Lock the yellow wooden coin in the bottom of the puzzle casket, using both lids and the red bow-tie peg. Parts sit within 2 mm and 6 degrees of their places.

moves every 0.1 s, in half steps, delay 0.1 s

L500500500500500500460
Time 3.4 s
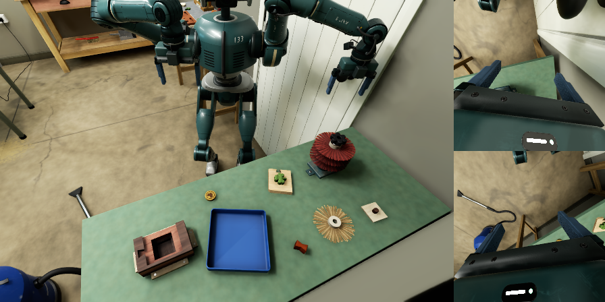C549 R461603417499600500600501492110e400559458 L613619425500600499600500492110e543546446

L500492494500500500460
L499478484500500500460
L499470478500500500460
L499472478500500500460
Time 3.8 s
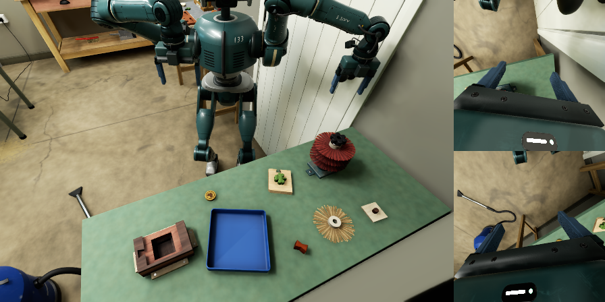C549 R461603417499600500600501492110e400559458 L613616423500600499600500492087e543546446

L501482486500500500460
L500492494500500500461
L500498498
hold
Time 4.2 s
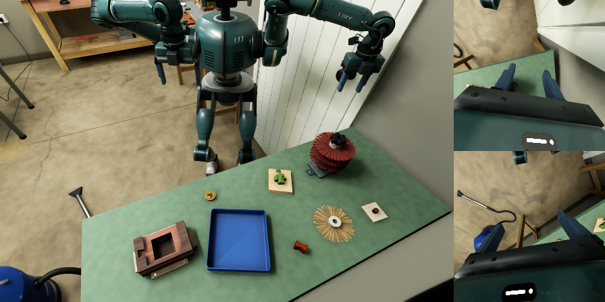C549 R461603417499600500600501492110e400559458 L613613420500600500600500492051e543546445

hold
hold
B503499501
B510497504
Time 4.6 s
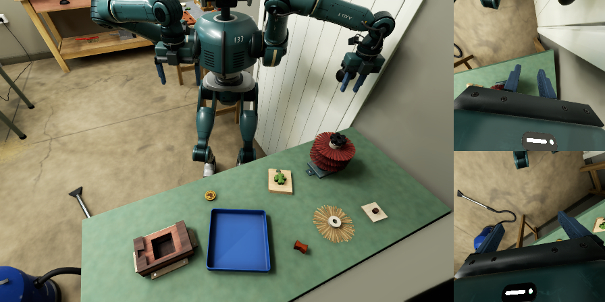C549 R461603417499600500600501492110e400559458 L613613420500600499600500492034e543546445

B521495508
B532492513
B542489517
B550487520
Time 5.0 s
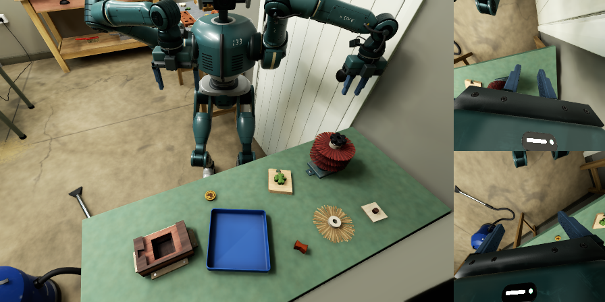C549 R461603407499600500600501494110e399559449 L612613414500600499600500495034e542546439

B557486522
B563485524
B567484526
B568483527
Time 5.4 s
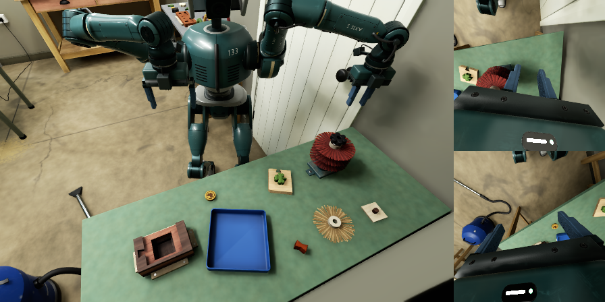C549 R460603381499600500600501501110e396559420 L611613398500600499600500501034e539546419

B568483528
B567484527
B564485525
B559486523
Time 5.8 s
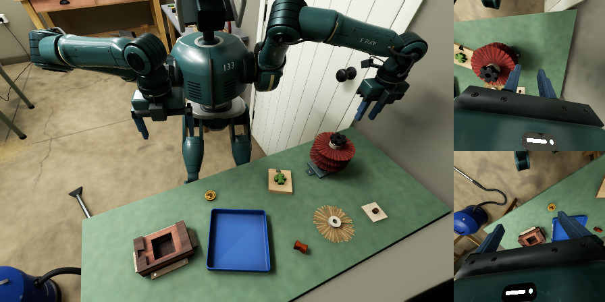C549 R462603350499600500600501509110e395559384 L611613379500600499600500509034e538546395

B552487521
B543489517
B534491514
B524494510
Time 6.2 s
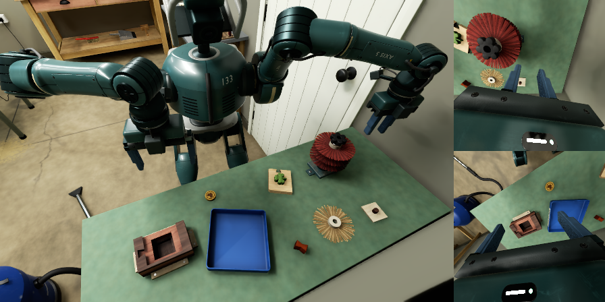C549 R465603328499600500599501514110e396559356 L612613365500600500599500515034e538546375

B514497506
hold
hold
hold
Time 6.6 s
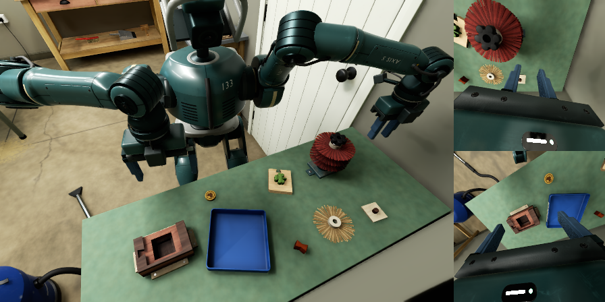C549 R466603322499600500599501516110e397559347 L613613362500600500599500516034e538546369

hold
hold
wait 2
E494504
E475518
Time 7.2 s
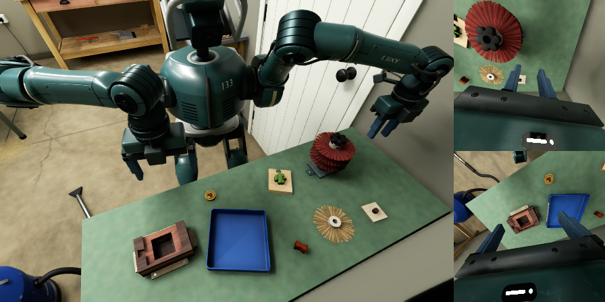C549 R466603323499600500599501516110e397559347 L612613362500600499599500516034e538546370

E454533
E445539
E457531
hold
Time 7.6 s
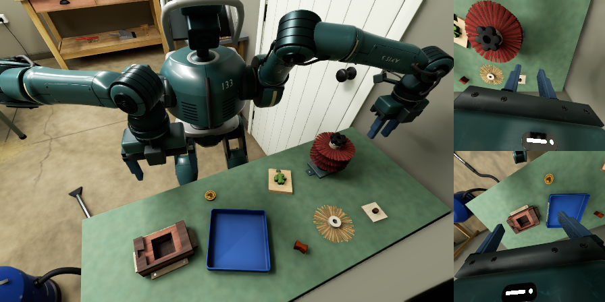C549 R466603323499600500599501516110e397559347 L612613362500600499599500516034e538546370

hold
hold
hold
hold
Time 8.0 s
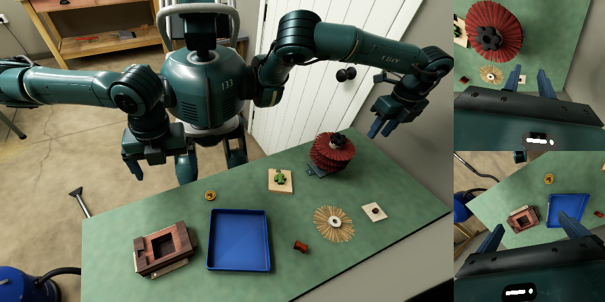C549 R466603323499600500599501516110e397559347 L612613362500600499599500516034e538546370

hold
R508518507500500500460 L500492500
R517538513500498500460 L500484498
R528568522500496500460 L501472482
R538590531500494500460 L503468462500498500500
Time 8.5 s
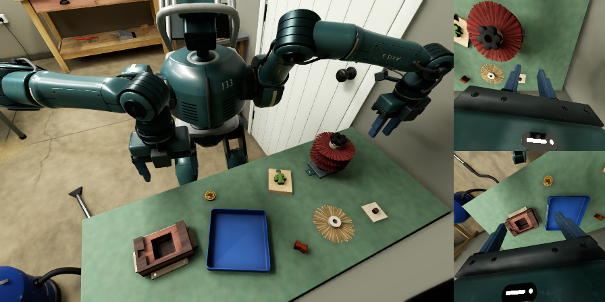C549 R468608324499600500599501517095e397560346 L612611362500600499599500516034e538546370

R543604535500494500464e528520474 L507490434500496500500
R545604536500492498500e536518475 L510520415500494500500
R545604536500492498500 L511552411500492500500
R544604533500492500500 L508572418500492500500e523544462
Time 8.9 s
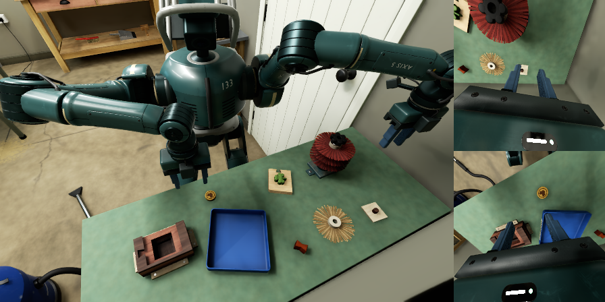C549 R477629332500600500598500522059e403564341 L614610347500600500598500519034e540550366

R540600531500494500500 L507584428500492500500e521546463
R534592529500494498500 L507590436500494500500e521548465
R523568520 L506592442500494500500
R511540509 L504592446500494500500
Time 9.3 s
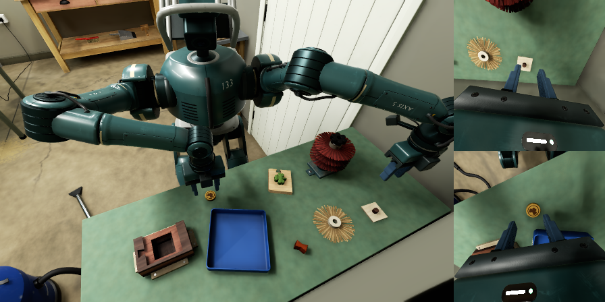C549 R485649338500600500596500526054e413570335 L615628333500600500597500524034e545559358

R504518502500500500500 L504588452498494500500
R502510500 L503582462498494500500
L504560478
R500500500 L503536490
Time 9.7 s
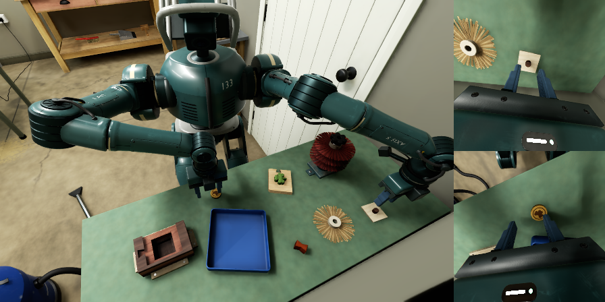C549 R486653339500600500596500526054e415573333 L616646324499600500596501529034e549571352

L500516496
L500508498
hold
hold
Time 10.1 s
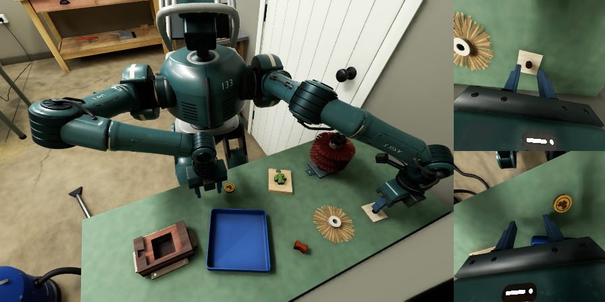C549 R486653339500600500596500526054e415573333 L616649323500600500596500529034e550574351

hold
R506490506
R513482515
R536476527500496500500
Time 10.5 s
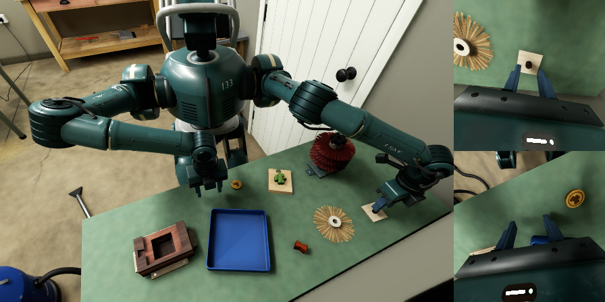C549 R486651339500600500596500526054e416573333 L616649323500600500596500529034e550574351

R558480534500494500500
R566496529500494500500 L500500500
R559514520e564502499
R537522511 Le502496502
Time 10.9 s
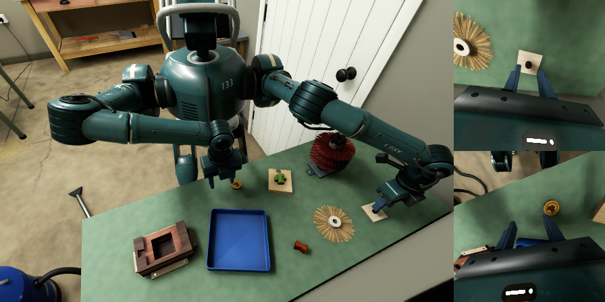C549 R497649345500600500595500530054e426571333 L616649323500600500596500529034e550574351

R516520505
R504512500
R502506500
hold
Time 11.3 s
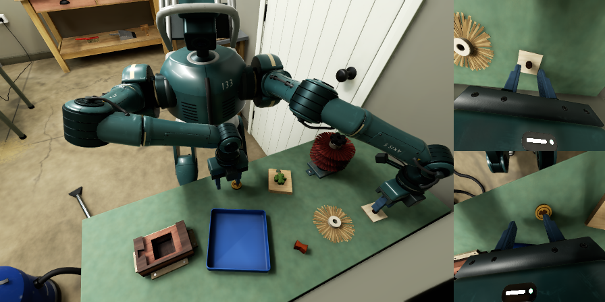C549 R501653346500600500595500530054e432572333 L616649323500600500596500529034e550573351

R500502500
hold
hold
hold
R512502505500498500500 L498510500
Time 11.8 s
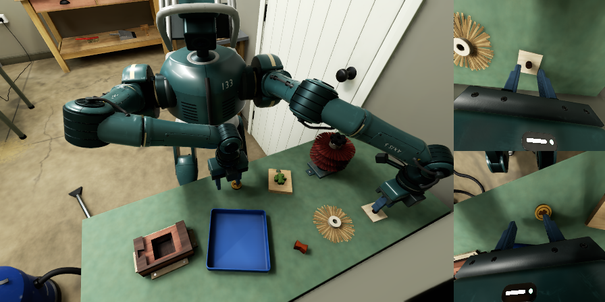C549 R501653346500600500595500530054e432572333 L616649323500600500596500529034e550573351

R525504512 L498520500
R533510517 L498528500498500500500
R533516517 L498530502
R523522510500498500500 L498528502
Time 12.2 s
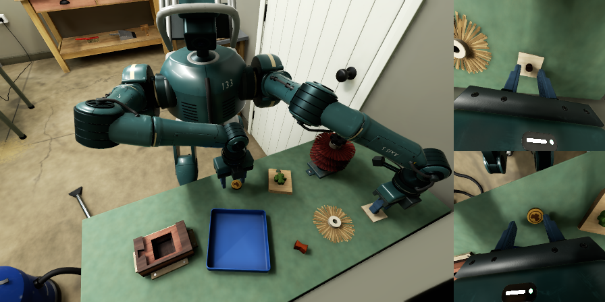C549 R506654348500600500595500531054e437573333 L616653323500600499596501529034e550575351

R510524505 L498522500
R502518502 L500512498
L500504500
hold
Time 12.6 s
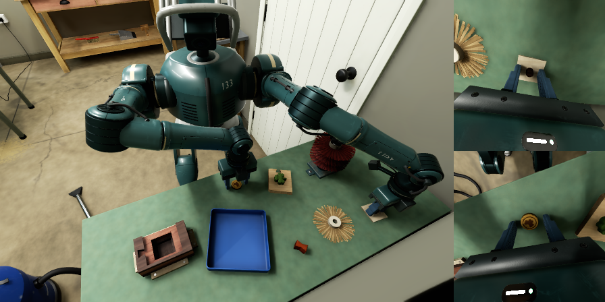C549 R508658350500600500595500531054e441576333 L615657323500600499596501529034e550577350

R500500500500500500475 L500500500500500500466
hold
hold
hold
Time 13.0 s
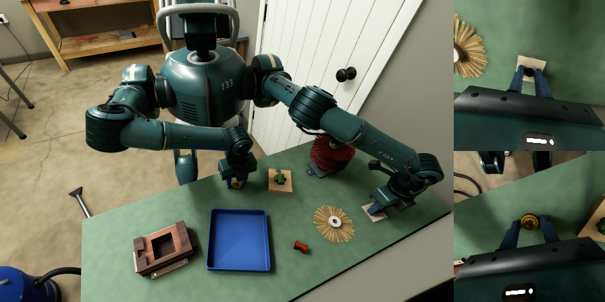C549 R508658350500600500595500531034e441576333 L615657323500600499596501529014e550577350

hold
hold
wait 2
R500492500 L500492500
R498482498500502500500 L498482500
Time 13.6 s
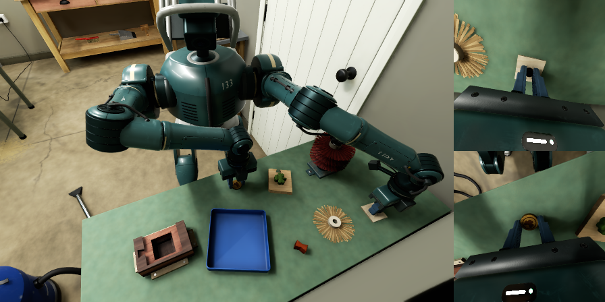C549 R508658350500600500595500531033e441576333 L615657323500600499596501529013e550577350

R493466491500512500500 L488470499500506500500
R485452483500526500500 L476464498500514500500
R472448470500546500500 L462462495500524500500e467466512
R459454461500560500500 L452468494500532500500
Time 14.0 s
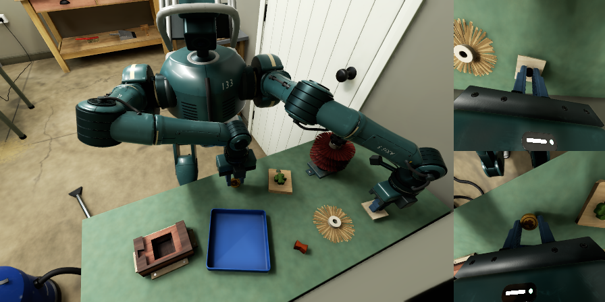C549 R506651347500600500598500519033e438572333 L612651323500600499597500523013e547574351

R451462452500566500500e445468512 L446474492500536500500
R450468448500568500500e445470514 L446476492502536500500
R448472446500570502500e447476514 L446478492502536500500
R446476446500568502500e447482514 L446480494500536500500
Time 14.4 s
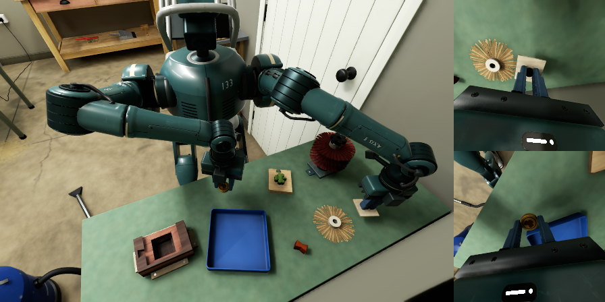C549 R496643337500600500596500472033e426566336 L601645321500600499600500497013e539568353

R446480446500568500500e451486514 L444482494500532500500
R446482444500568500500 L446482494500528502500
R446488444500568500500 L456486495502518502500e471484514
R446492444500568500500 L470490496500510500500e483484513
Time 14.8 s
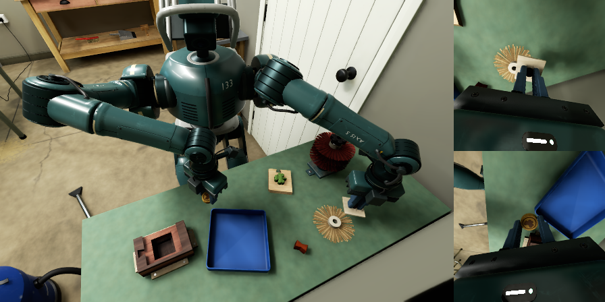C549 R485639326500600500571500430033e416563338 L590642320500600499597500475013e529564356

R446492442498568500500 L484496497e491490507
R444492442498566502500
R446496444500566502500
R446500444500568500500
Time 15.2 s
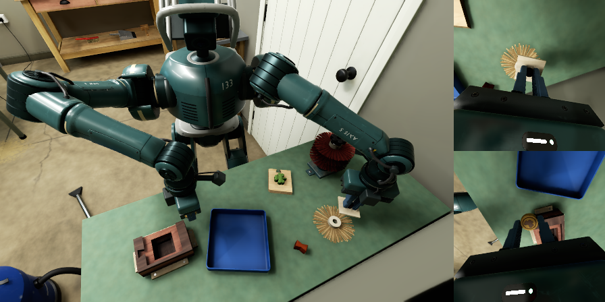C549 R473637314499600500530500404033e408562341 L587641320500600499596500473013e527562358

R446502442500568500500
R446506444498568500500
R448518448498562500500e476522496
R453526452500552500500e481526493
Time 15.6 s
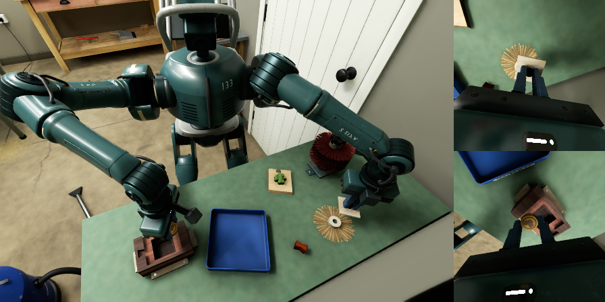C549 R461639301500600500476499403033e401565342 L587641320500600499596500473013e527562358

R470530470500532500500e489526489 L500498500
R487524485500514502500e493520491
R496516496e495518492
R498508498500500500500e494514496
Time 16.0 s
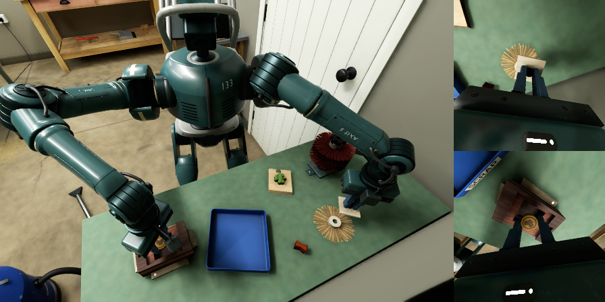C549 R457644297499600500461500408033e400569340 L587641320500600499596500473013e527562358

Re496508498
hold
hold
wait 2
R502510502
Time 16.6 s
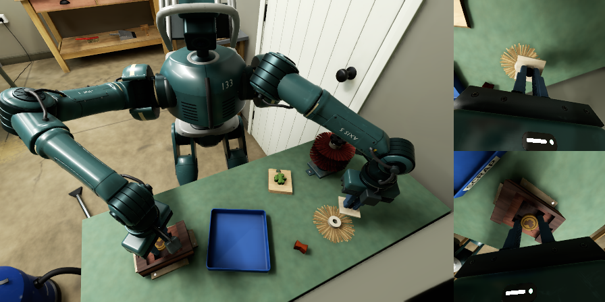C549 R457644297499600500462500408033e399570339 L587641320500600499596500473013e527562358

R504522504
R504530504
R502532502
R500532500
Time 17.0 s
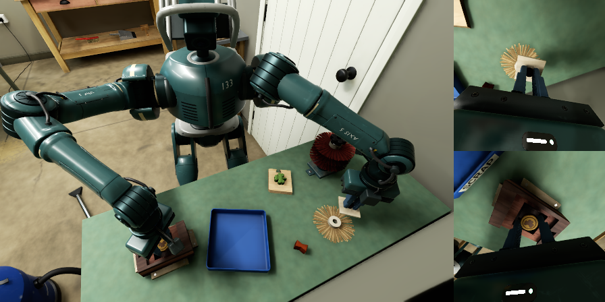C549 R458649298499600500462500408033e399572338 L587641320500600499596500473013e527562358

R500530500
R500522500
R500514500500500500510
R500508500500500500504
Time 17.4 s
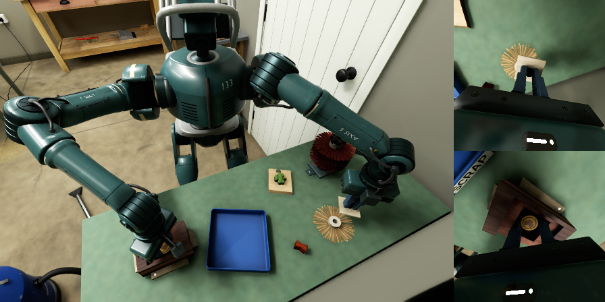C549 R457655298499600500462500408038e399575337 L587641320500600499596500473013e527562358

hold
hold
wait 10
R500490500
R500478500
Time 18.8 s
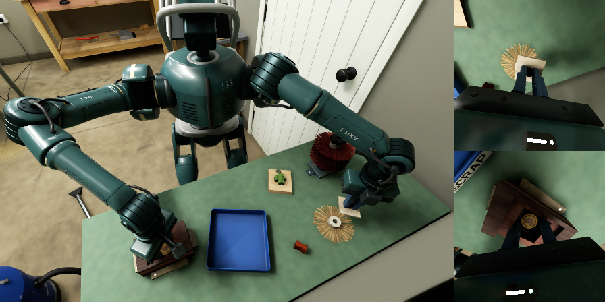C549 R458655298499600500462500408037e399575337 L587641320500600499596500473013e527562358

R500460500
R500448500
R500440500
R500442500
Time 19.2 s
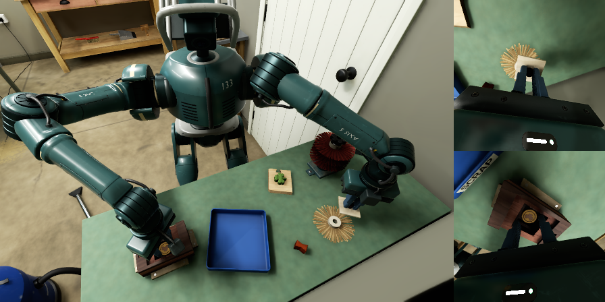C549 R458648298499600500462500408037e399572338 L587641320500600499596500473013e527562358

R500454500
R500468500e501482508
R500484500
hold
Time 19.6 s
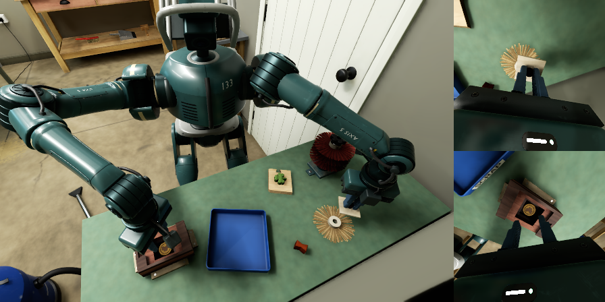C549 R457638298499600500462500408037e398568340 L587641320500600499596500473013e527562358

hold
hold
hold
Le514486507
Le525472516
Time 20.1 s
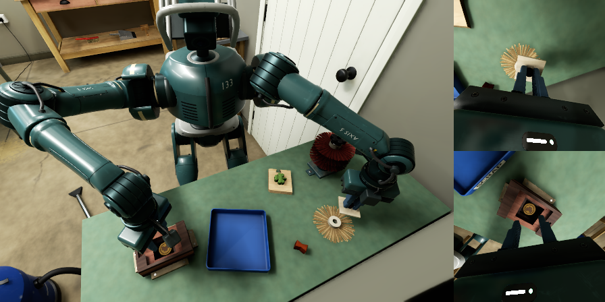C549 R458637298499600500462500408037e399568341 L587641320500600499596500473013e527562358

L500500500e533464520
Le533466520
hold
hold
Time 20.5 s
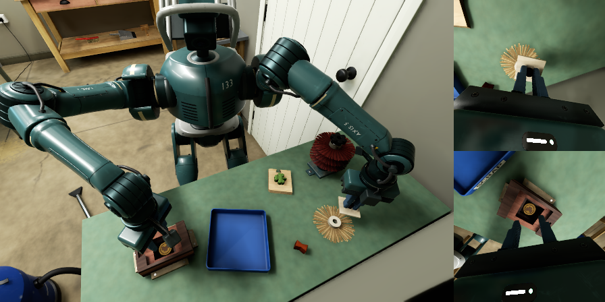C549 R458637298499600500462500408037e399568341 L587641319500600499596500473013e533555362

hold
B499500498
B499500492
B498499483
B496498472
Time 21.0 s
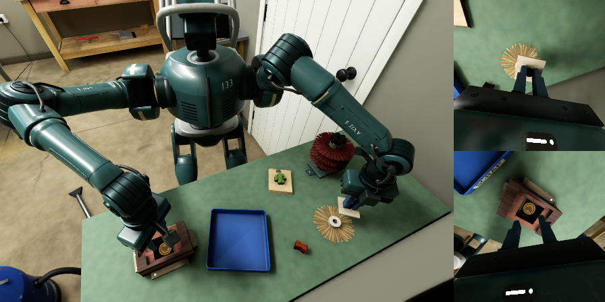C549 R457637298499600500461500408037e398568342 L586641319500600499596500472013e533555362

B494497461
B493496451
B492496442
B491495434
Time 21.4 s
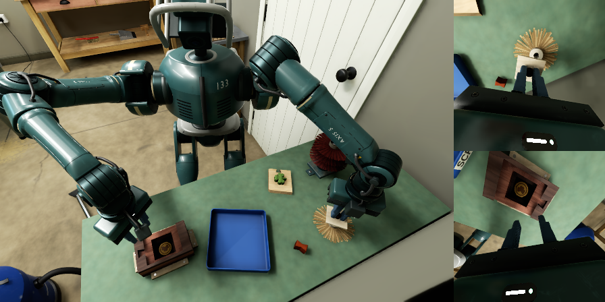C549 R442637303499600500452500412037e388568353 L573641311500600499593500463013e524555359

B490495428
B489495424
B489495420
B488495418
